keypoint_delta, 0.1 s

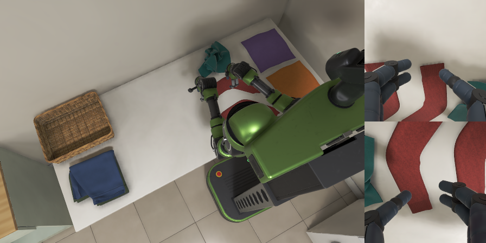R 248 1411 806, 0 100 0, 41 0 -91, 42, tips 0 -30 146, 12 29 147, -12 29 146. L 66 1411 723, 1 100 -1, -41 1 91, 42, tips 0 30 146, 12 -29 146, -12 -29 147. Base. Camera 1560, -3 93 36, 100 3 0

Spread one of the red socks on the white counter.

R500500499498500505502500497t500500500i500500500m500500500 L500500499498500505501500497t500500500i500500500m500500500 B505462500
